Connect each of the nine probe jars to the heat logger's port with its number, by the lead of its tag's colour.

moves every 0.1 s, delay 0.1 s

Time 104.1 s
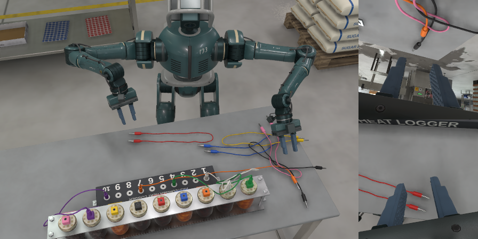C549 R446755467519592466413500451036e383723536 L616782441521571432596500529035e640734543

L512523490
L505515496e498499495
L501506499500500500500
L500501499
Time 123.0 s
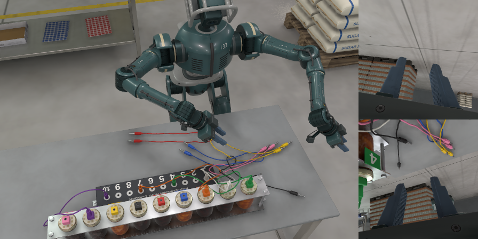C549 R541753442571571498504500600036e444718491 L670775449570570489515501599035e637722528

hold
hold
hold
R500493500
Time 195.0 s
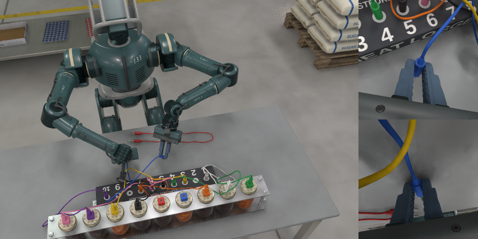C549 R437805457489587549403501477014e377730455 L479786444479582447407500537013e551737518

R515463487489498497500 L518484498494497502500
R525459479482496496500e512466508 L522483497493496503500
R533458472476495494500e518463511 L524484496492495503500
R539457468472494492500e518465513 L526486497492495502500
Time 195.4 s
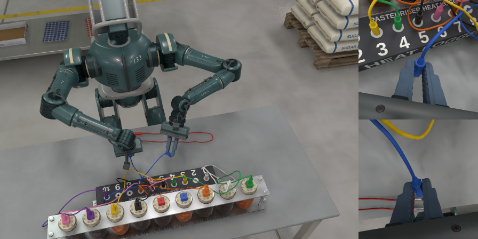C549 R445789450492596528404500473014e379720457 L488779442479576439405499532013e555736525

R540459466472494491500e518471513 L527489496492495502500
R542460465471494490500e518474513 L528491496491495503500
R542463466471494489500e516479513 L528495496491495503500
R543464465471494488500e515482513 L529498496490494502500
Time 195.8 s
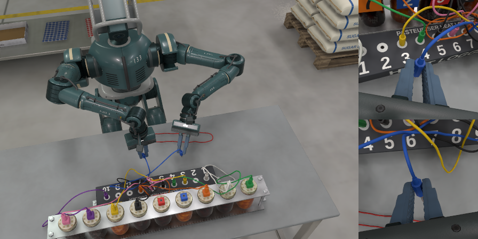C549 R464771435506599486407500464014e388706463 L500774441481566428403499525013e560737535

R543467465471494487500e516486511 L529501496490494502500
R543470466472494487500e516490510 L527504496491495502500
R542472467472494486500e517494509 L525507496492495501500
R542475467473494486500e518499507 L520510495494496501500
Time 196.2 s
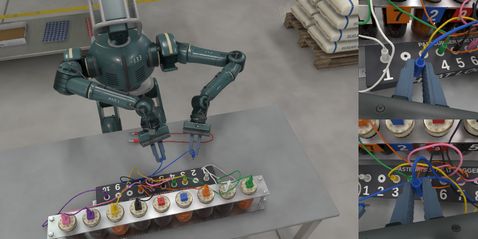C549 R483757420527581447411500455014e395700468 L512775439486555418401499517013e563741545

R538480468475494486500e519504504 L513511493496498500500
R528491470481495489500e516510500 L506511491498499500500
R519501473487496492500e512515497 L501511490
R509507480e508513496 L499508492
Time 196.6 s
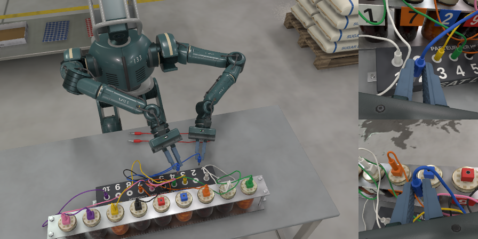C549 R498750406544554428415500448014e403701470 L517780435488550414401499514013e563744547

R501508487498500499500 L499505495
R499505494
hold
L500500500
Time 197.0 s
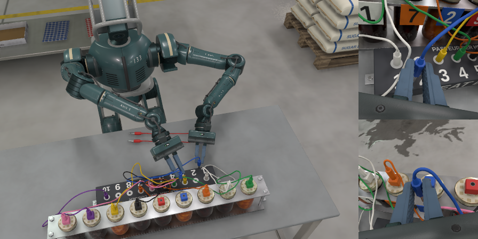C549 R499753401546550426415500447014e406706469 L517782433488550414401500514013e562745544

hold
R500500498 L499500498
R502500491 L497500491
R504501483 L495501483
R504503478 L495502479
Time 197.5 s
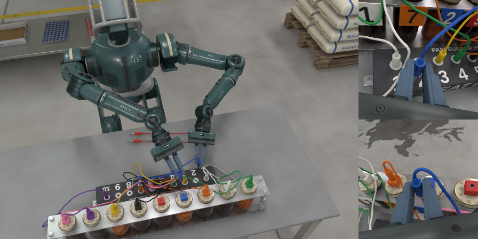C549 R500752399546550426415500447014e407709468 L516782431488550414401499514013e561746540

R504504478e507523494 L494502479
R504504482e507522495 L495501483
R503505486 L496502487
R502505493 L498503493
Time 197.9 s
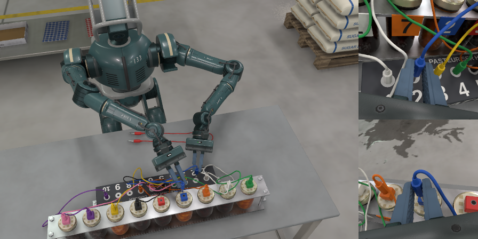C549 R501754391546550427415500447014e410716466 L514783423488550414401500514013e559746534

R501505498 L500505497e499498497
R502504498 L500506498
R505502495 L500507499
R510500491 L500509500
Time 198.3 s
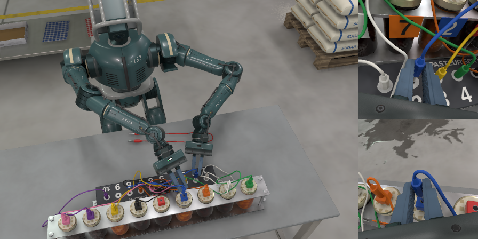C549 R502756388546550426415500447014e413720467 L513785421488550414401500514013e558747532

R513499489 L500510500
R510499491
R505498495 L500503500
R499495500
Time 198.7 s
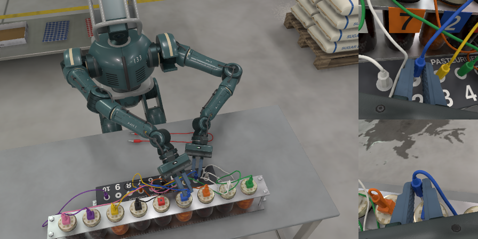C549 R507756385546550427415501447014e421728470 L513787421488550414401500514013e558748532

R494494505
R489495509
R488500511
R492504507
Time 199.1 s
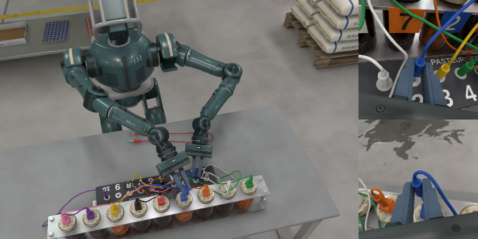C549 R504754387546550426415500447014e415722468 L513787421488550414401500514013e558748532

R498506502
R500506500
R501507500e501500501
R500509500e502500501
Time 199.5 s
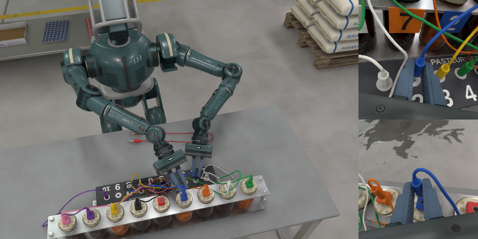C549 R502756389546550426415500447014e412719466 L513787421488550414401500514013e558748532

R500510500
R500508499
hold
hold
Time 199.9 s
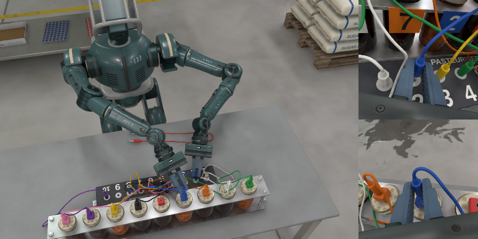C549 R502759389546550426415501447014e412720466 L513787421488550414401500514013e558748532

R500509499501500501500 L500510499502500500500
R501516499503500502500 L500517499503500500500
R501519499 L500522499504500499500
R501521500 L500524499
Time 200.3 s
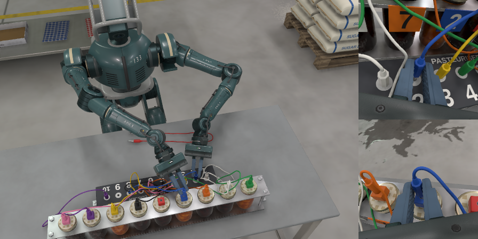C549 R502761389546551427415500447014e413722466 L513789420488550414401500514013e557749531

R501525500 L500526499
R501523500e499514496 L500529499
R501520500e499512497 L500526500
R501521499 L500520500
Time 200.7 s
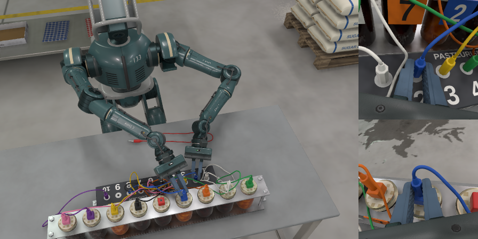C549 R502764389546549426415500447014e412725465 L513793420488549414401501514013e557752531

hold
hold
R501513499 L500511500504500501500
R501506499503500501500 L500505500503500501500
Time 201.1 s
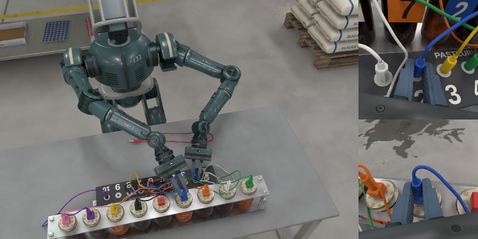C549 R502764389546549426415500447014e412725465 L513793420488549414401501514013e557752531

R501501499501500501500 L500501500502500501500
R501497499 L500497500501500501500
R500496499500500500500
L500496500500499500500
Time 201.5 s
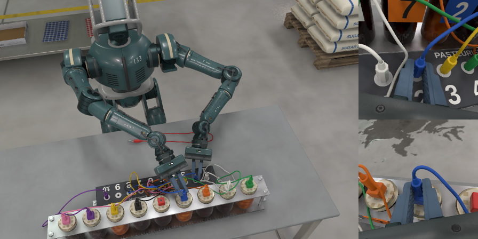C549 R502764389546550427415500447014e412724465 L513793420488550414401500514013e557752531

hold
hold
R501498499500500499522 L500498500500500500523
R501499499 L500499500
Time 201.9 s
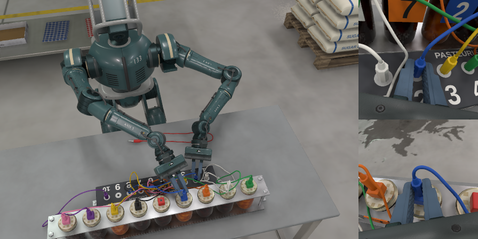C549 R502764389546550427415500447014e412724465 L513793420489550414401500513013e557752531

hold
R500501501
R497494505 L501497505
R493486510 L502488511
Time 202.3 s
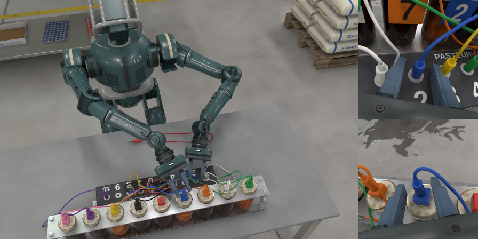C549 R502763390546550427415501447036e411723465 L513792421488550414401500513036e557751532

R489478517500499501500e481473499 L502480519
R484475524501498501500e474467500 L502477525501498500500
R478475530505494503500e464467499 L498481527506494500500e506485513
R472477535509488507500e455471498 L493487527510490500500e503485502
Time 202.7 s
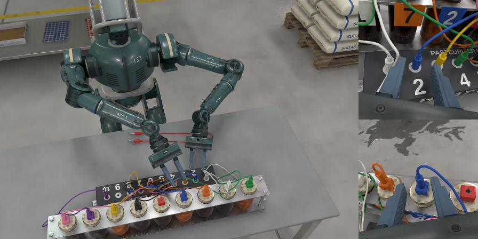C549 R495752400548553430418500443036e399710464 L514783431492553416400500509036e561746539

R466484537513483511500e451480498 L488496526515486500500
R462493540515480513500 L484503525520482501500
R460501542514477515500 L481505525522479502500
R459508543513476517500 L479505526521479504500
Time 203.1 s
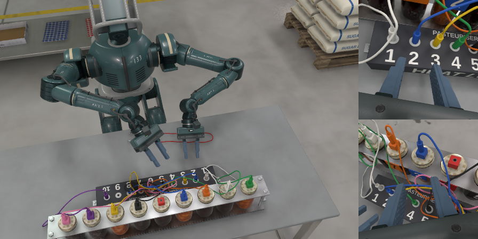C549 R481748415552571453434500425036e383704464 L508782441508571430401499487036e559742534

R459516542512477519500e471505499 L479506526521479506500
R459522541511477519500e477504500 L479506526521479507500
R458529539509478519500 L477504527520479509500
R458535538507478520500e490506498 L477503527519479510500e486496480
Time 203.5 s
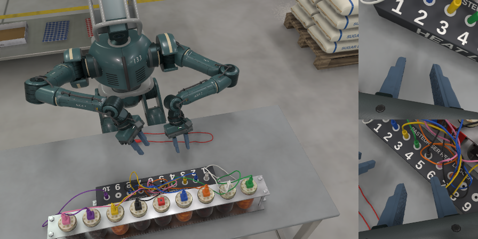C549 R462755433541590483463499407036e368706463 L499784453518590460410499456036e552739519

R459540537505479520500e488509498 L476504527518480512500e488499485
R461542534504480519500e490509498 L475504526517480513500e492504489
R463544530503482518500e495510497 L474503526516479515500e495507494
R468541526501484515500e498508497 L474502525515479516500
